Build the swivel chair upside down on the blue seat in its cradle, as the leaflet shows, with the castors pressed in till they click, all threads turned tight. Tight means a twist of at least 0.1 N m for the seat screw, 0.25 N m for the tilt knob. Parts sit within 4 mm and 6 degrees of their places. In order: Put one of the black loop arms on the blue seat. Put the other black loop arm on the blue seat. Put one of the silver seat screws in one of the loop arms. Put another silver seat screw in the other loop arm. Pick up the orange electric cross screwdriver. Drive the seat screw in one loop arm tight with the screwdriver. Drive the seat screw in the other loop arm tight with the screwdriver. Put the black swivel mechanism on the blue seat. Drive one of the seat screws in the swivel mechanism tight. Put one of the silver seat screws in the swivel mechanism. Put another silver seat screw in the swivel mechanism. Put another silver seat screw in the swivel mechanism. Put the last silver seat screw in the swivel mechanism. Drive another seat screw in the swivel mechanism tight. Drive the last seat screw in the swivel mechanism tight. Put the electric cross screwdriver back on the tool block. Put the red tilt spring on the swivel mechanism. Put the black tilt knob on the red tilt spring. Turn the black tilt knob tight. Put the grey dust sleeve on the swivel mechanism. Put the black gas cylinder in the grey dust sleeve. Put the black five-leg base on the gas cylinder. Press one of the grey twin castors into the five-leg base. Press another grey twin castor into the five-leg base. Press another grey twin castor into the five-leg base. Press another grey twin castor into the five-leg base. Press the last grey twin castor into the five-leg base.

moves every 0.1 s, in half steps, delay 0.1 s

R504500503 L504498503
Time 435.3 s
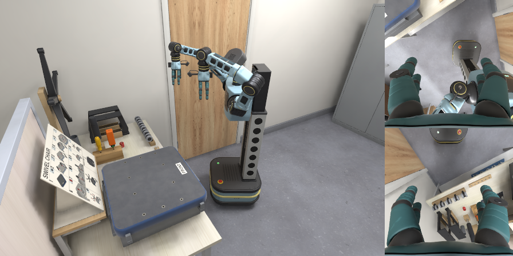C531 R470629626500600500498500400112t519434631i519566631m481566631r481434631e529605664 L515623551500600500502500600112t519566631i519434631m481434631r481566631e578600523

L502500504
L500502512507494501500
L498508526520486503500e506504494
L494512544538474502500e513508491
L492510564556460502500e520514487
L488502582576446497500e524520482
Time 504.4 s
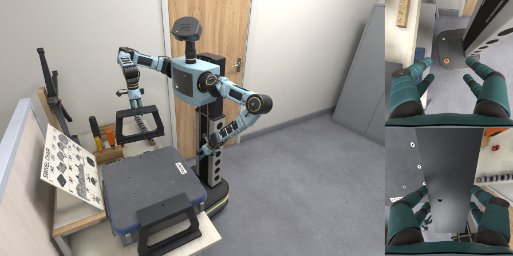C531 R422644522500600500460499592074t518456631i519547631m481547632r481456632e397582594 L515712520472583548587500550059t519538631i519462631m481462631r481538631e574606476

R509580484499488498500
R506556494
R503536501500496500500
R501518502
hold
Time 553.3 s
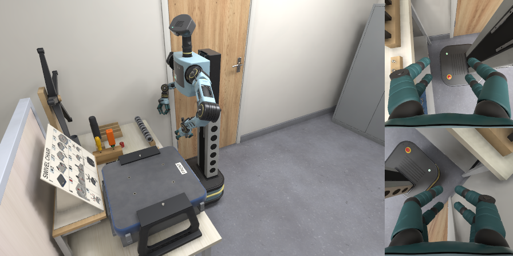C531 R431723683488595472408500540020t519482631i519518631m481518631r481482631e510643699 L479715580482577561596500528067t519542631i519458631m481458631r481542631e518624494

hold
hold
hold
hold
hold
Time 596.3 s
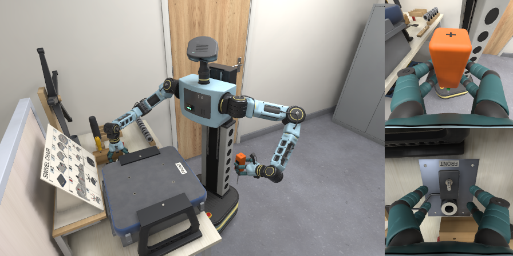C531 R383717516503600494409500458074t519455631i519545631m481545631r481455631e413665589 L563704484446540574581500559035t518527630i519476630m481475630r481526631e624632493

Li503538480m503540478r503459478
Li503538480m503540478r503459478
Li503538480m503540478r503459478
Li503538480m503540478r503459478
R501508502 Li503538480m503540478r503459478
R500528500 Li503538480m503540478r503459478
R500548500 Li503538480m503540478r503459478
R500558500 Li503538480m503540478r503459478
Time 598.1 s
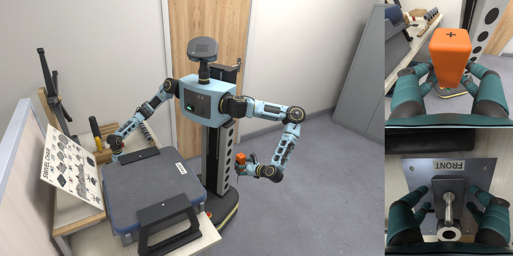C531 R384737515503600494409500458074t519455631i519545631m481545631r481455631e417670585 L563704484446540574581500559035t518527630i519476630m481475630r481526631e624632493

Li503538480m503540478r503459478
Li503538480m503540478r503459478
Li503538480m503540478r503459478
Li503538480m503540478r503459478
Li503538480m503540478r503459478
Li503538480m503540478r503459478
Rt500504500i500496500m500497500r500503500 Li503538480m503540478r503459478
Rt500513500i500487500m500489500r500511500 Li503538480m503540478r503459478
Rm500489500 Li503538480m503540478r503459478
Rt500512500i500488500m500489500r500511500 Li503538480m503540478r503459478
Rt500501500i500499500m500499500 Li503538480m503540478r503459478
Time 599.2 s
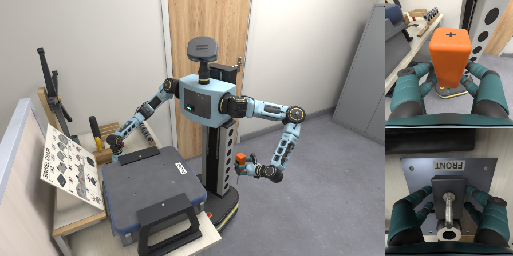C531 R384737515503600494409500458055t519465631i519536631m481536631r481464632e417670585 L563704484446540574581500559035t518527630i519476630m481475630r481526631e624632493

Rt500509499i500485498m500486498r500513498 Li503538480m503540478r503459478
Rt500521495i500467491m500468491r500530492 Li503538480m503540478r503459478
Rt500531489i500453480m500454481r500544482 Li503538480m503540478r503459478
Rr500543482 Li503538480m503540478r503459478
Rt500530490 Li503538480m503540478r503459478
Li503538480m503540478r503459478
Li503538480m503540478r503459478
Li503538480m503540478r503459478
Li503538480m503540478r503459478
Li503538480m503540478r503459478
R501494502 Li503538480m503540478r503459478
R501484502 Li503538480m503540478r503459478
R500470500 Li503538480m503540478r503459478
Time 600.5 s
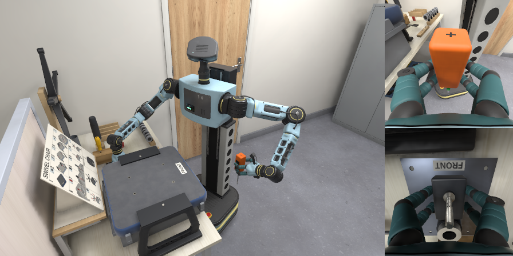C531 R384737515503600494409500458051t519467630i519534631m481534631r481467631e417670586 L563704484446540574581500559035t518527630i519476630m481475630r481526631e624632493

R502454499 Li503538480m503540478r503459478
R502440499 Li503538480m503540478r503459478
R504426498 Li503538480m503540478r503459478
R504406498 Li503538480m503540478r503459478
R503398496 Li503538480m503540478r503459478
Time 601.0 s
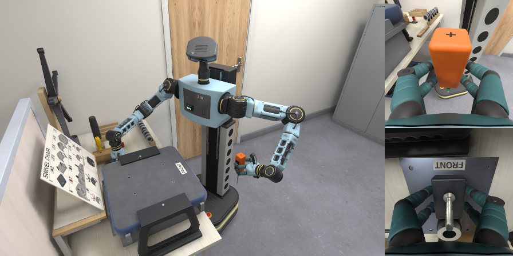C531 R384727514503600492409500458051t519467630i519534631m481534631r481467631e415668588 L563704484446540574581500559035t518527630i519476630m481475630r481526631e624632493

R504402498503498501500e485482494 Li503538480m503540478r503459478
R505422502504488500500e488486495 Li503538480m503540478r503459478
R511434512504476500500 Li503538480m503540478r503459478
R519428531504464500500 Li503538480m503540478r503459478
R529412548504458503500 Li503538480m503540478r503459478
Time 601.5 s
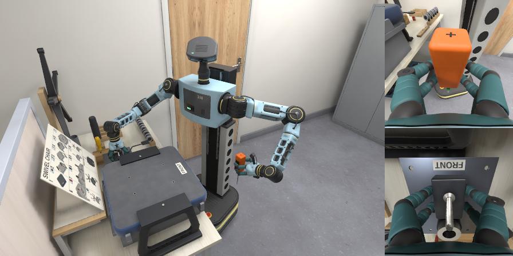C531 R385711515504600493414500449051t519467630i519534631m481534631r481467631e412664590 L563704484446540574581500559035t518527630i519476630m481475630r481526631e624632493

R537394564504456503500e476442565 Li503538480m503540478r503459478
R546386575504456503500e478428576 Li503538480m503540478r503459478
R549382581504460500500e480412580 Li503538480m503540478r503459478
R550382582504464500500e483394582 Li503538480m503540478r503459478
R550384582504466500500e492386582 Li503538480m503540478r503459478
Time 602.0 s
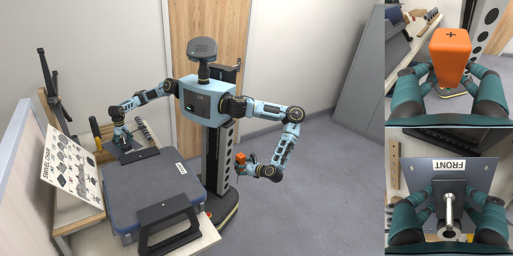C531 R395688531504600494435499424051t519467630i519534631m481534631r481467631e408649606 L563704484446540574581500559035t518527630i519476630m481475630r481526631e624632493

R548392579504470500500e502380579 Li503538480m503540478r503459478
R543404570504476500500e510378565 Li503538480m503540478r503459478
R534422559504482500500e518374554 Li503538480m503540478r503459478
R525442541504486500500 Li503538480m503540478r503459478
R518458529 Li503538480m503540478r503459478
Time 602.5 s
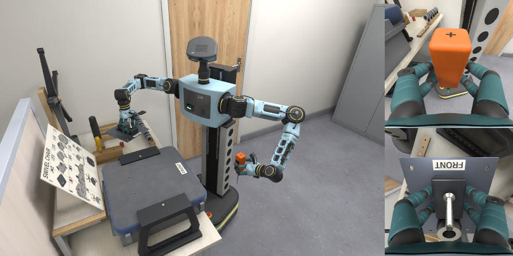C531 R402673542505600496446499416051t519467630i519534631m481534631r481467631e410623620 L563704484446540574581500559035t518527630i519476630m481475630r481526631e624632493

Li503538480m503540478r503459478
Li503538480m503540478r503459478
Li503538480m503540478r503459478
R501490506502500504500 Li503538480m503540478r503459478
Li503538480m503540478r503459478
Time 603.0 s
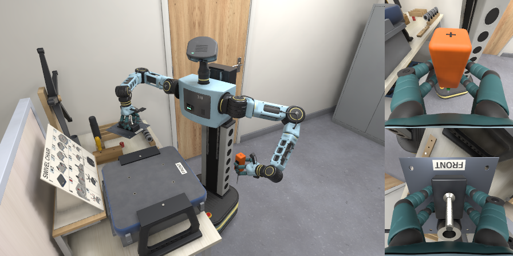C531 R402671544506600496448500415051t519467630i519534631m481534631r481467631e412618621 L563704484446540574581500559035t518527630i519476630m481475630r481526631e624632493

Li503538480m503540478r503459478
Li503538480m503540478r503459478
Li503538480m503540478r503459478
Li503538480m503540478r503459478
Li503538480m503540478r503459478
Li503538480m503540478r503459478 B500500504
Li503538480m503540478r503459478 B500500513
Li503538480m503540478r503459478 B500500524
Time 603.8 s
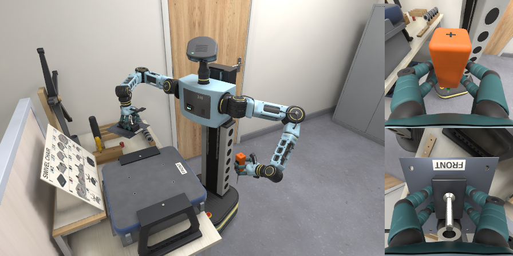C531 R402671542506600496449500414051t519467630i519534631m481534631r481467631e411617620 L564704485445540573580500560035t518527630i519476630m481475630r481526631e625632494

Li503538480m503540478r503459478 B500500535
Li503538480m503540478r503459478 B500500545
Li503538480m503540478r503459478 B500500554
Li503538480m503540478r503459478 B501500562
Li503538480m503540478r503459478 B501500569
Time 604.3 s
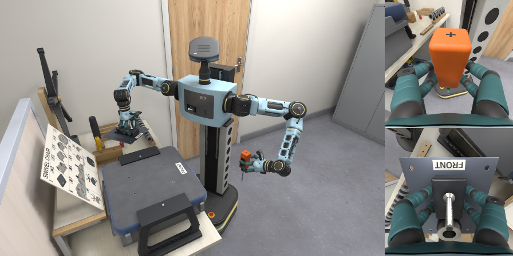C531 R406671524506600497463500407051t519467630i519534631m481534631r481467631e401617599 L574704492434540564570500572035t518527630i519476630m481475630r481526631e634632513

Li503538480m503540478r503459478 B500501574
Li503538480m503540478r503459478 B500501578
R505490504 Li503538480m503540478r503459478 B501500580
Li503538480m503540478r503459478 B501500580
Li503538480m503540478r503459478 B500500579
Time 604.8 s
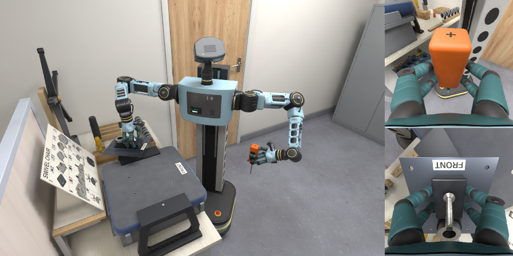C531 R420671492507600499490500400051t519467630i519534631m481534631r481467631e394617562 L590704509419540543547500588035t518527630i519476630m481475630r481526631e641632546

Li503538480m503540478r503459478 B500500577
Li503538480m503540478r503459478 B500500573
Li503538480m503540478r503459478 B500501567
Li503538480m503540478r503459478 B501500560
Li503538480m503540478r503459478 B501500552
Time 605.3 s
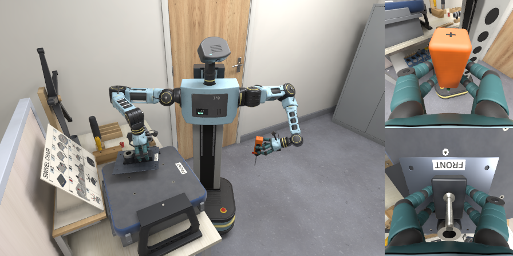C531 R441671467507600501517500402051t519467630i519534631m481534631r481467631e397618528 L600704528410540519521500598035t518527630i519476630m481475630r481526631e640632577

Li503538480m503540478r503459478 B500500543
Li503538480m503540478r503459478 B500500533
Li503538480m503540478r503459478 B500500522
Li503538480m503540478r503459478 B500500511
Li503538480m503540478r503459478
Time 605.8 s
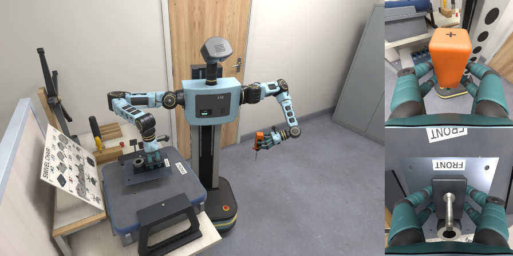C531 R453671457506600502530500405051t519467630i519534631m481534631r481467631e400618514 L603704538409540508509500600035t518527630i519476630m481475630r481526631e636632590

Li504538480m503540478r503459478
Li504538480m503540478r503459478
Li504538480m503540478r503459478
Li504538480m503540478r503459478
Li504538480m503540478r504459478
Li504538480m503540478r504459478
Li504538480m503540478r504459478
Li504538480m503540478r504459478
Li504538480m503540478r504459478
Li504538480m503540478r504459478
Li504538480m503540478r504459478
R501490502500500500500 Li504538480m503540478r504459478
R502496499500496500500 Li504538480m503540478r504459478
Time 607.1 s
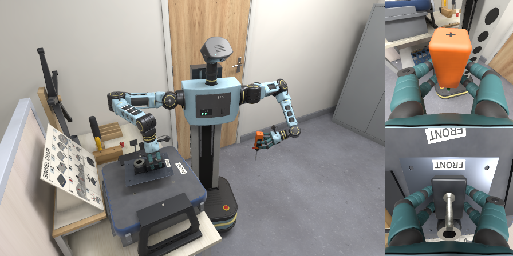C531 R453671456507600502530500405051t519467630i519534631m481534631r481467631e400618514 L603704538409540508509500600035t518527630i519476630m481475630r481526631e637632589

R503506494500488500500 Li504538480m503540478r504459478
R506514490498482501500 Li504538480m503540478r504459478
R508516489499478503500 Li504538480m503540478r504459478
R507514492499478503500 Li504538480m503540478r504459478
R507510496499482503500 Li504538480m503540478r504459478
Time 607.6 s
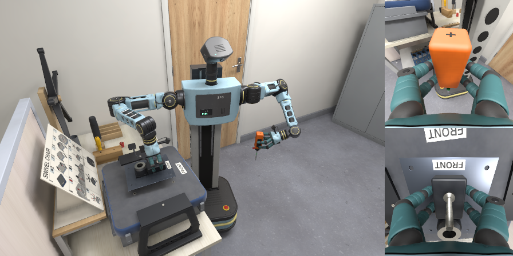C531 R454675454508600503539499408051t519467630i519534631m481534631r481467631e401629511 L603704538409540508508500600035t518527630i519476630m481475630r481526631e637632589

R504504500497488504500 Li504538480m504540478r504459478
Li504538480m504540478r504459478
Li504538480m504540478r504459478
Li504538480m504540478r504459478
Li504538480m504540478r504459478
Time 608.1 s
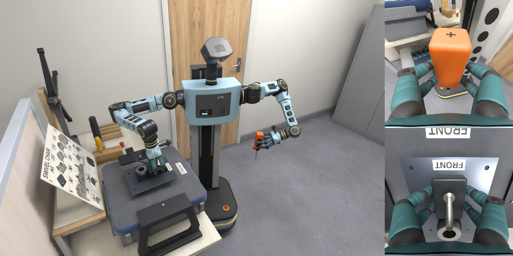C531 R455677453508600503545499411051t519467630i519534631m481534631r481467631e402631510 L603704538409540508508500600035t518527630i519476630m481475630r481526631e637632589

Li504538480m504540478r504459478
Li504538480m504540478r504459478
Li504538480m504540478r504459478
Li504538480m504540478r504459478
Li504538480m504540478r504459478
Li504538480m504540478r504459478
Li504538480m504540478r504459478
Li504538480m504540478r504459478
Li504538480m504540478r504459478
Li504538480m504540478r504459478
Li504538480m504540478r504459478
R498494505500500504500 Li504538480m504540478r504459478
R498502505499500507500 Li504538480m504540478r504459478
R498510505498500508500 Li504538480m504540478r504459478
R500514504498500508500 Li504538480m504540478r504459478
R500514504498500508500 Li504538480m504540478r504459478
R500512504 Li504538480m504540478r504459478
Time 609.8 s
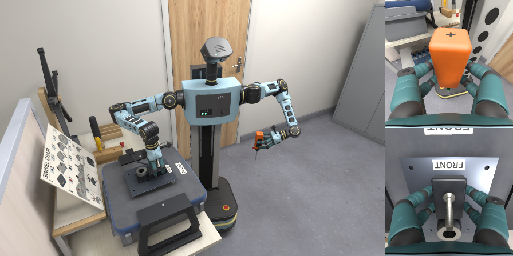C531 R454681453504600502545500411051t519467630i519534631m481534631r481467631e402633509 L603704538409540508508500600035t518527630i519476630m481475630r481526631e637632589

R498510505498498505500 Li504538480m504540478r504459478
R500508504 Li504538480m504540478r504459478
R498504505 Li504538480m504540478r504459478
R499500503 Li504538480m504540478r504459478
Li504538480m504540478r504459478
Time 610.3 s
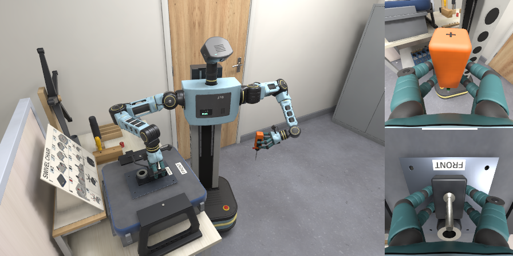C531 R454684453503600502546500411051t519467630i519534631m481534631r481467631e402634509 L603704538409540508508500600035t518527630i519476630m481475630r481526631e637632589

Li504538480m504540478r504459478
R500490504 Li504538480m504540478r504459478
Li504538480m504540478r504459478
Li504538480m504540478r504459478
Rt500529491 Li504538480m504540478r504459478
Li504538480m504540478r504459478
Li504538480m504540478r504459478
Li504538480m504540478r504459478
Li504538480m504540478r504459478
Li504538480m504540478r504459478
Li504538480m504540478r504459478
Li504538480m504540478r504459478
R499490503497502504500 Li504538480m504540478r504459478
Li504538480m504540478r504459478
Li504538480m504540478r504459478
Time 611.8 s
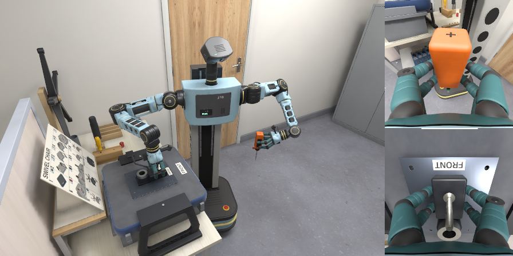C531 R454684453503600502546500411051t519467630i519534631m481534631r481467631e402633510 L603704538409540508509500600035t518527630i519476630m481475630r481526631e637632589

Li504538480m504540478r504459478
Li504538480m504540478r504459478
Li504538480m504540478r504459478
Li504538480m504540478r504459478
Li504538480m504540478r504459478
Li504538480m504540478r504459478
Li504538480m504540478r504459478
Li504538480m504540478r504459478
Li504538480m504540478r504459478
Li504538480m504540478r504459478
Li504538480m504540478r504459478
Li504538480m504540478r504459478
Li504538480m504540478r504459478
Li504538480m504540478r504459478
R499494503 Li504538480m504540478r504459478
Li504538480m504540478r504459478
R500496504 Li504538480m504540478r504459478
R500496504 Li504538480m504540478r504459478
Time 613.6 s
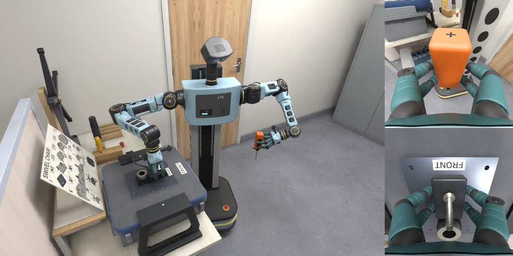C531 R454684453503600501545500411051t519467630i519534631m481534631r481467631e402634510 L603704538409540508508500600035t518527630i519476630m481475630r481526631e637632589

R500496504 Li504538480m504540478r504459478
Li504538480m504540478r504459478
Li504538480m504540478r504459478
Li504538480m504540478r504459478
Li504538480m504540478r504459478
Li504538480m504540478r504459478
Li504538480m504540478r504459478
Li504538480m504540478r504459478
Li504538480m504540478r504459478
Li504538480m504540478r504459478
Li504538480m504540478r504459478
R499502503t499526493i501458483m501460484r501539485 Li504538480m504540478r504459478
Rt500512498i500480495m500480496r500519496 Li504538480m504540478r504459478
Rt500499500i500501500m500501500r500499500 Li504538480m504540478r504459478
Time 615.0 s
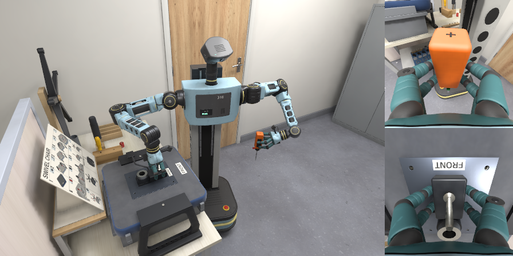C531 R454685453503600501545500411051t519467630i519534631m481534631r481467631e402634510 L603704538409540508509500600035t518527630i519476630m481475630r481526631e637632589

R499500503t500497500i500503500m500503500r500497500 Li504538480m504540478r504459478
Rt500496500i500504500m500504500r500496500 Lt499472489i504538480m504540478r504459478
Rt500489500i500510500m500510499r500489499 Li504538480m504540478r504459478
R499500503i500510500r500490500 Li504538480m504540478r504459478
Rt500494501i500506500m500506500r500493500 Li504538480m504540477r504459478
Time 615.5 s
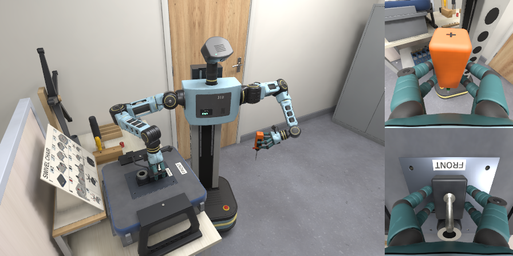C531 R454685453502600501545500411071t519457631i519544631m481543631r481457631e402634509 L603704538409540508509500600035t517527630i519476630m481475630r481526631e637632589

Li504538480m504540477r504460478
Li504538480m504541477r504460478
Li504538480m504541477r504460478
Li504538480m504541477r504460478
Li504538480m504541477r504460478
Li504538480m504541477r504460478
Li504538480m504541477r504460478
Li504538480m504541477r504460478
Li504538480m504541477r504460478
Li504538480m504541477r504460478
Li504538480m504541477r504460478
R499484503 Li504538480m504541477r504460478
R499464503 Li504538480m504541477r504460478
R498442501 Li504538480m504541477r504460478
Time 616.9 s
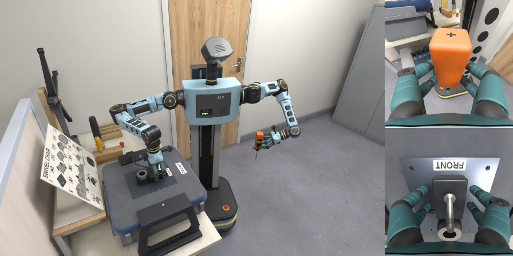C531 R454683453502600501545500411074t519455631i519546631m481545631r481455631e402634509 L603704538409540508508500600035t517527630i519476630m481474630r481526631e637632589

R498428501 Li504538480m504541477r504460478
R500420500 Li504538480m503541477r504460478
R501418502e510504476 Li504538480m503541477r504460478
R498428501e506496481 Li504538480m503541477r504460478
R498444501e505492484 Li504538480m503541477r504460478
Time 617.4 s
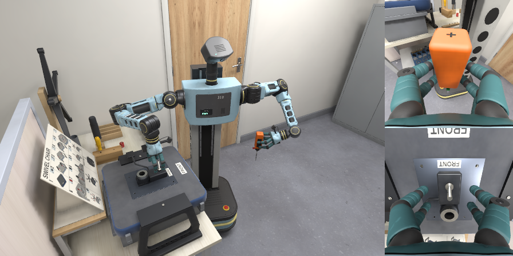C531 R454669453502600501545500411074t519455631i519546631m481545631r481455631e403633506 L603704538409540508509500600035t517527630i519476630m481474630r481526631e637632589

R498464501e503496489 Li503538480m503541477r503460478
Re504500491 Li503538480m503541477r503460478
Li503538480m503541477r503460478
Li503538480m503541477r503460478
Li503538480m503541477r503460478
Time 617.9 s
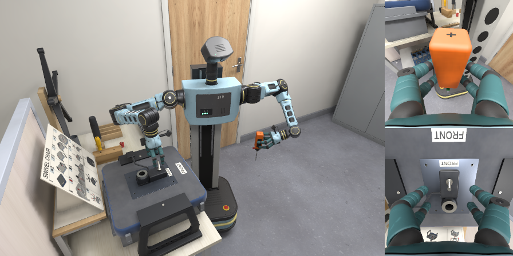C531 R454663453502600501545500411074t519455631i519546631m481545631r481455631e404633505 L603704538409540508509500600035t517527630i519476630m481474630r481526631e637632589

Li503538480m503541477r503460478
R505500504 Li503538480m503541477r503460478
R518502508503504494500e499494498 Li503538480m503541477r503460478
R537506514506508485500e503496494 Li503538480m503541477r503460478
R562510521510514476500e506504490 Li503538480m503541477r503460478
R581514527513516470500 Li503538480m503541477r503460478
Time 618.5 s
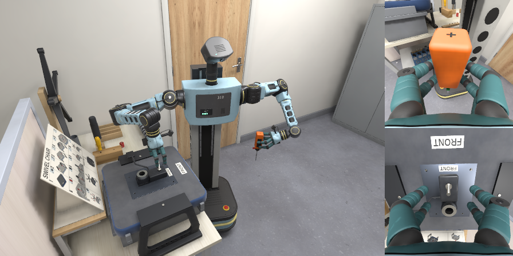C531 R460664455508600504542500409074t519455631i519546631m481545631r481455631e404633504 L603704538409540508508500600035t517527630i519476630m481474630r481526631e637632589

R592516530515518465500 Lt501472489i503538480m503541477r503460478
R594516530514520463500 Li503538480m503541477r503460478
R587514530513520466500 Li503538480m503541477r503460478
R575512525510516469500 Li503538480m503541477r503460478
R556508519507512476500 Li503538480m503541477r503460478
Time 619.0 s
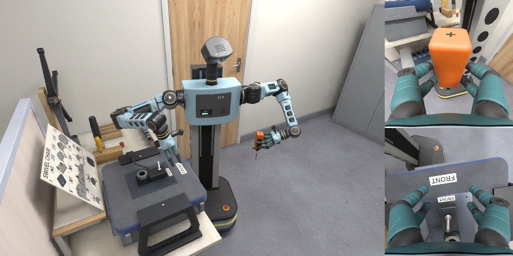C531 R478667461531595510530501404074t519455631i519546631m481545631r481455631e405638502 L603704538409540508508500600035t518527630i519476630m481475630r481526631e637632589

R540506515504508482500 Li503539480m503541477r503460478
Li503539480m503541477r503460478
R509502504502502495500 Li503538480m503541477r503460478
Li503538480m503541477r503460478
Li503539480m503541477r503460478
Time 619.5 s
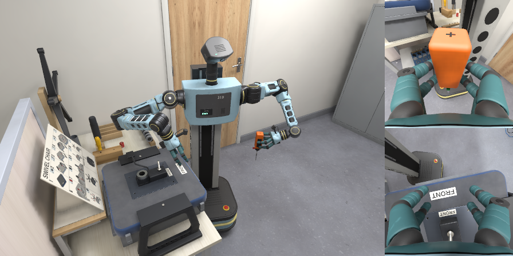C531 R484668462538592511526500403074t519455631i519546631m481545631r481455631e406639503 L603704538409540508509500600035t518527630i519476630m481475630r481526631e637632589

Li503539480m503541477r503460478
Li503539480m503541477r503460478
Li503539480m503541477r503460478 B496498497
Li503539480m503541477r503460478 B487495489
Li503539480m503541477r503460478 B475491478
Li503539480m503541477r503460478 B463487468
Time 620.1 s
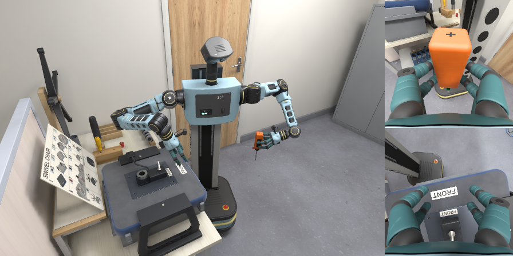C531 R480668465538592511524501403074t519455631i519546631m481545631r481455631e401638512 L601704539409539510511500599035t518527630i519476630m481475630r481526631e635632591

Li503539480m503541477r503460478 B453483460
Li503539480m503541477r503460478 B446481454
Li503539480m503541477r503460478 B441480450
Li503539480m503541477r503460478 B439479448
Li503539480m503541477r503460478 B440479449
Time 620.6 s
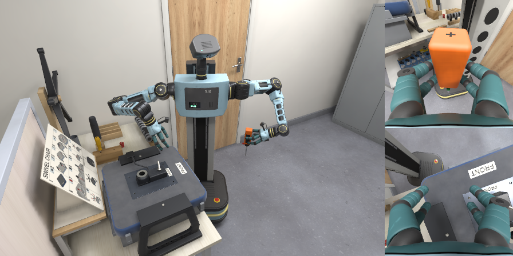C531 R451668505540592503506501400074t519455631i519546631m481545631r481455631e383638561 L583704556412540526529500596035t518527630i519476630m481475630r481526631e626632599

Li503539480m503541477r503460478 B443480451
Li503539480m503541477r503460478 B448482455
Li503539480m503541477r503460478 B456484462
Li503539480m503541477r503460478 B466487471
Li503539480m503541477r503460478 B477492480
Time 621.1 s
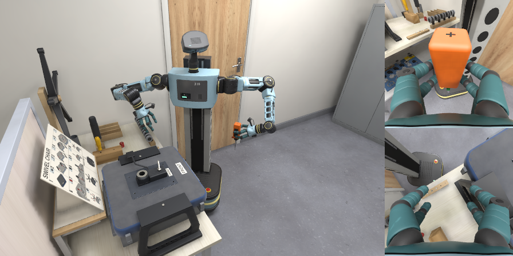C531 R432667542540592496491500400074t519455631i519546631m481545631r481455631e373639607 L571703572417540539543500590035t518527630i519476630m481475630r481526631e620632607

Li503539480m503541477r503460478 B489496491
Li503539480m503541477r503460478
Li503539480m503541477r503460478
R499500498 Li503539480m503541477r503460478
Li503539480m503541477r503460479
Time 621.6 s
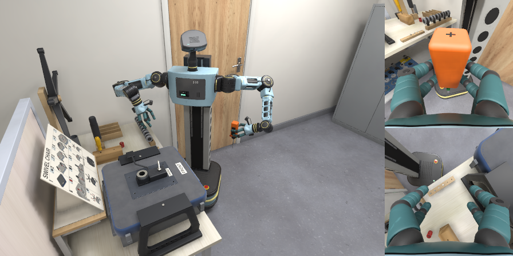C531 R431668545540592496489501401074t519455631i519546631m481545631r481455631e373639611 L570704572418540541544500590035t518527630i519476630m481475630r481526631e620632608

Li503539480m503541477r503460479
Li503539480m503541477r503460478
Li503539480m503541477r503460478
Li503539480m503541477r503460479
Li503539480m503541477r503460479
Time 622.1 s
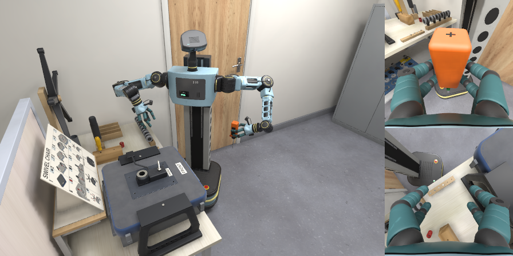C531 R431668545540592496489501401074t519455631i519546631m481545631r481455631e373638611 L570704573418540541544500590035t518527630i519476630m481475630r481526631e620632608

Li503539480m503541477r503460479
Li503539480m503541478r503460479
Li503539480m503541478r503460479
Rt500503500i500496500m500497500r500503500 Li503539480m503541477r503460479
R512510498500502504500t500511500i500488500m500488500r500511500 Li503539480m503541477r503460479
R527522492501506511500i500488500r500511500 Li503539480m503541477r503460479
R550540484503510519500t500511500i500488500m500489500r500511500 Li503539480m503541477r503460479
R567556477503512526500t500512500i500488500m500488500r500512500 Li503539480m503541477r503460479
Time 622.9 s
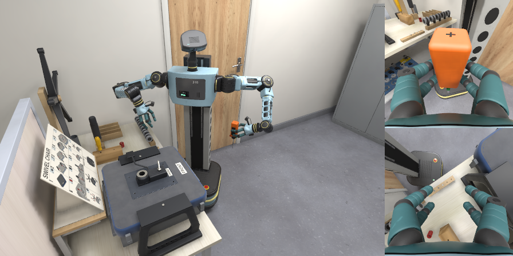C531 R436672544534594496486501401049t519468632i519533631m481534631r481466631e374643606 L570704573418540541544500590035t518527630i519476630m481475630r481526631e620632608

R578574476504514532500t500512500i500488500m500488500r500512500 Li503539480m503541477r503460479
R582588478505516534500t500512500i500488500m500488500r500513500 Li503539480m503541477r503460479
R571600488505516534500t500506500i500495500m500494500r500506500 Li503539480m503541477r503460479
R555610500504514532500t500505500i500495500m500494500r500506500e545538441 Li503539480m503541477r503460479
R525616516504510528500t500505498i500493498m500493498r500507498e524524478 Li503539480m503541477r504460479
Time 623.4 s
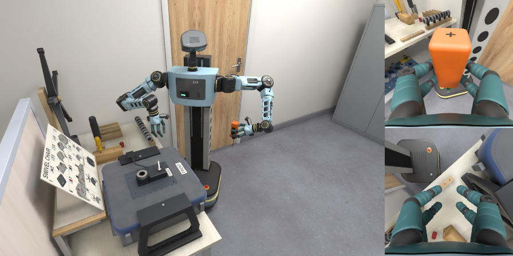C531 R449689540513599498476501403025t519480632i519522631m481522631r481478631e385656588 L570704573418540541544500590035t518527630i519476630m481475630r481526631e620632608

R497618531504506523500t500502500i500497500m500497500r500503500 Li503539480m503541477r504460479
R470616546502502517500i500498500m500498500 Li504539480m503541477r504460479
R455612555501500511500 Li504539480m503541477r504460479
R444606556499498507500t500499500 Li504539480m503541477r504460479
R441600555500496504500 Li504539480m503541477r504460479
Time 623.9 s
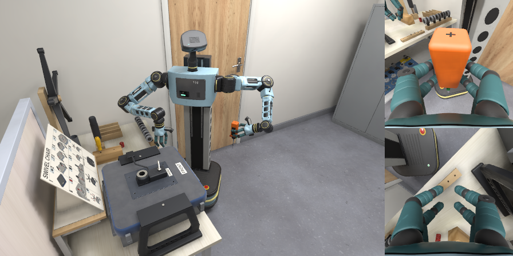C531 R444713548500600500474500403019t519482631i519518631m481518631r481481631e384658595 L570704573418540541544500590035t518527630i519476630m481475630r481526631e620632608

R446590548499494503500 Li504539480m503541477r504460479
R455580538500492500500 Li504539480m503541477r504460479
R469564526 Li504539480m503541477r504460479
R481548515499494498500 Li504539480m503541477r504460479
R491530509 Li504539480m503541477r504460479
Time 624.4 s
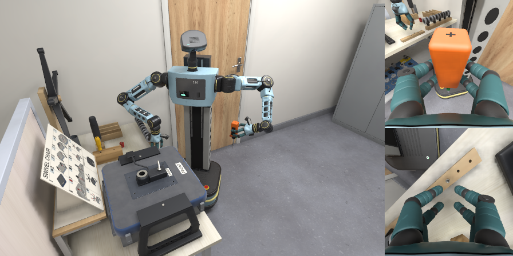C531 R436729555500600500478500402020t519482631i519518631m481518631r481481631e380657605 L570704573418540541544500590035t518527630i519476630m481475630r481526631e620632608

Li504539480m503541477r504460479
Li504539480m503541477r504460479
R498500501 Li504539480m503541477r504460479
Li504539480m503541477r504460479
Li504539480m503541477r504460479
Li504539480m503541477r504460479
Li504539480m503541477r504460479
Li504539480m504541477r504460479
Li504539480m504541477r504460479
Li504539480m504541477r504460479
Li504539480m504541477r504460479
Li504539480m504541477r504460479
Li504539480m504541477r504460479
R501504502 Li504539480m504541477r504460479
R506512499 Li504539480m504541477r504460479
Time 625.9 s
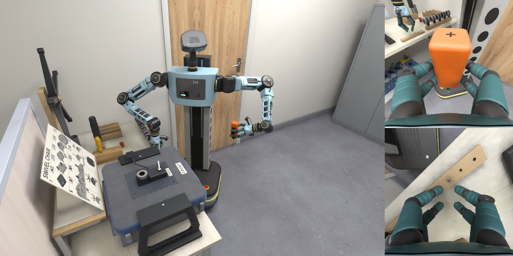C531 R435731555500600500479500402020t519482631i519518631m481518631r481481631e380657605 L570704573418540541544500590035t518527630i519476630m481475630r481526631e620632608

R509522500 Li504539480m504541477r504460479
R508524498 Li504539480m504541477r504460479
R506522499 Li504539480m504541477r504460479
R504520500 Li504539480m504541477r504460479
R503518501 Li504539480m504541477r504460479
